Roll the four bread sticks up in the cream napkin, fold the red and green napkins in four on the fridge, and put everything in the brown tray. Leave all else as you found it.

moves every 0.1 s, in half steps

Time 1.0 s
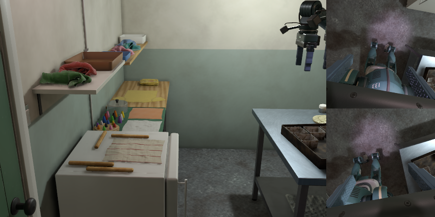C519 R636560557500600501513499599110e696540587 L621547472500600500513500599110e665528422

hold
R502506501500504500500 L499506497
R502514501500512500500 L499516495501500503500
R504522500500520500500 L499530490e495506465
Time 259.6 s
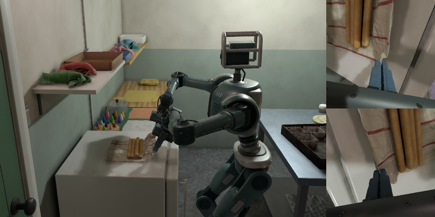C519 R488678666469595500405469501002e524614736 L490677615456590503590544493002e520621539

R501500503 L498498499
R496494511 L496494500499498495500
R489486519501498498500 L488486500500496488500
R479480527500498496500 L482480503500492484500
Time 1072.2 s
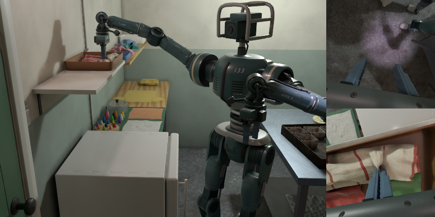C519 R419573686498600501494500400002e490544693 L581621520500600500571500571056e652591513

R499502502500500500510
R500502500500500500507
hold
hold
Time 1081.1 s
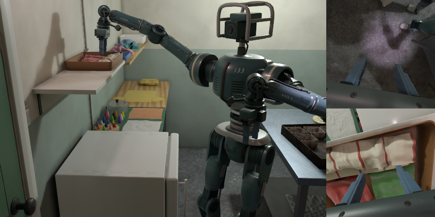C519 R418564686489599501494501400064e492541692 L580621520500600500571500571056e651591513

R500492500
R500496500499500502500
R500498500499500502503
R500500500500500500500
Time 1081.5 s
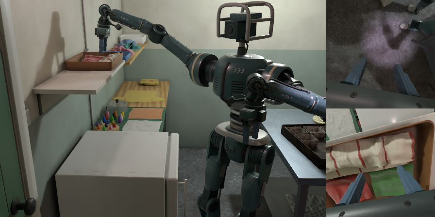C519 R418563687488599501494500400067e493540692 L581621520500600500571500571056e651591513

R500500500
hold
R500500500
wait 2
R499498495503492502500
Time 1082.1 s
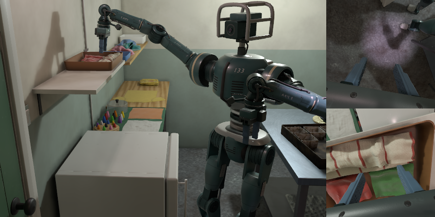C519 R418563687488599501494500400067e492540692 L581621520500600500571500571056e651591513

R495494488505484503503
R493490480507478504500
R492488474509474505504
R491488472510470506500
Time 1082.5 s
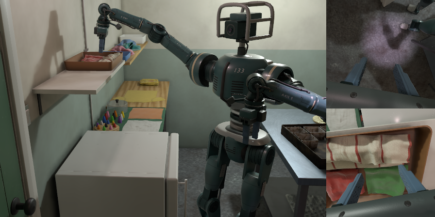C519 R417561683485599504509505401072e493539689 L581621520500600500571500571056e652591513

R492490474510470506500
R492492474511470504500
R492492474511470504504
R491494472510470506500
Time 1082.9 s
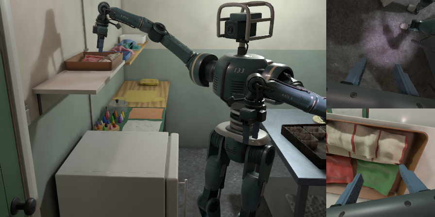C519 R415559677480598508531515406076e493538686 L581621520500600500571500571056e651591513

R494494471510470506500
R493496473511470504500
R493498473512472503504
R493500473513472501500
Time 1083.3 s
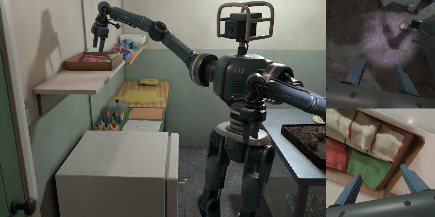C519 R414558671474596512550524417080e494536684 L581621520500600500571500571056e651591513

R496502472514472499500
R496502475515472497500
R496502475516472500504
R495502474516472500500
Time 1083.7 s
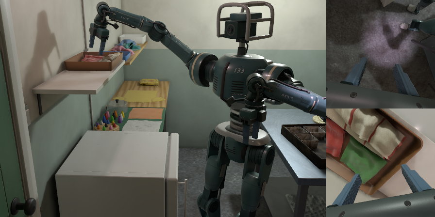C519 R413559665472594517566532432084e493536679 L581621520500600500571500571056e651591513

R496502472516472500500e495502485
R496504472514474499500e495506485
R496504472514474499504e494506487
R494504471514472499500e493508489
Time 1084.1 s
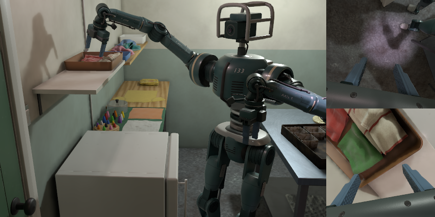C519 R412559659468592522578539451088e493537676 L581621520500600500571500571056e651591513

R495506469517472498500e490510489
R495510469517474498500e488514488
R495512469520476498504e488518486
R493518468520476498500e486518485
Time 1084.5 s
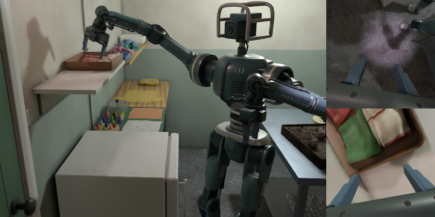C519 R411561652464589528586543473092e490540673 L581621520500600500571500571056e651591513

R493522468520476498500e488518486
R495520474517482498500e493516489
R498516480513488498500e494512490
R499508490505494499500e496508495
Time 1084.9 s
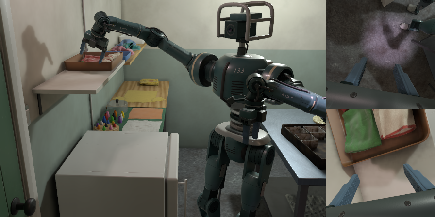C519 R410566646461586534589544491092e488543671 L581621520500600500571500571056e652591513

hold
hold
hold
R515492497496498502500
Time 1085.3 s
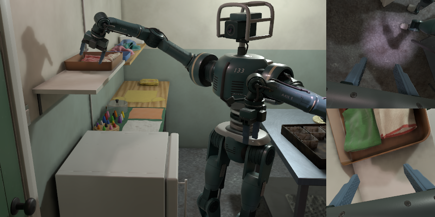C519 R410566646461586534590544492092e488543670 L581621520500600500571500571056e651591513

R534482494493498505500
R551474495489498507500
R563476495485498510500
R568484496483498509500
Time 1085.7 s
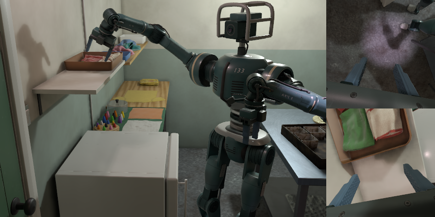C519 R420561645456586527587548490092e492539684 L581621520500600500571500571056e651591513

R570494499484498507500
R571500505486500504500
R571506509486500504500
R573510510486500504500
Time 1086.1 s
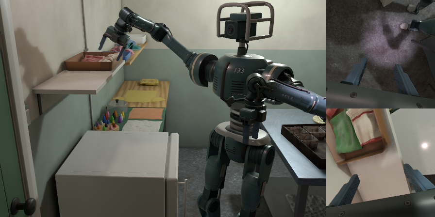C519 R435561646452586517585551485092e496539699 L581621520500600500571500571056e651591513

R573512510486498504500
R571514509489500503500e521514552
R568518507492500502500e525506545
R567524504492500502500e525504540
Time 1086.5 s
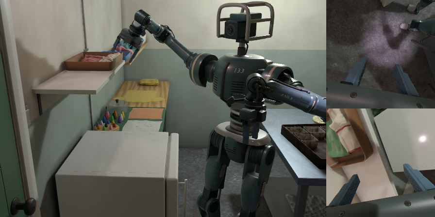C519 R450564648449585510583552481092e500542711 L581621520500600500571500571056e651591513

R567528504492500502500
R565534503493500500500
R562536501495500501500
R548530501495500501500
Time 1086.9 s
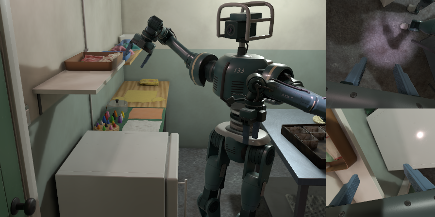C519 R464571649447585505582552479092e503546718 L580621520500600500571500571056e651591513

R533522499
R516512500
R504504500
R500502500500500500500
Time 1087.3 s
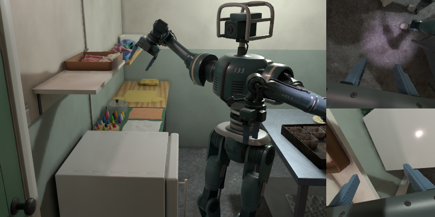C519 R468574649447585504582552478092e503548720 L581621520500600500571500571056e651591513

R500500500
hold
hold
hold
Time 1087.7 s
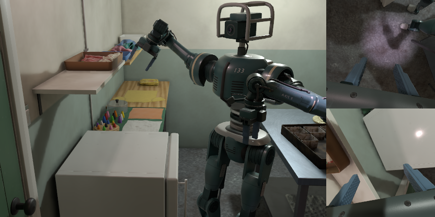C519 R468574649447585504582552478092e503548720 L581621520500600500571500571056e651591513

hold
hold
hold
hold
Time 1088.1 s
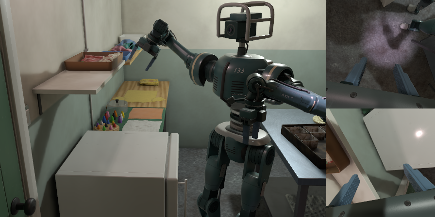C519 R468574649447585504582552478092e503548720 L581621520500600500571500571056e651591513

hold
hold
hold
hold
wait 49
done
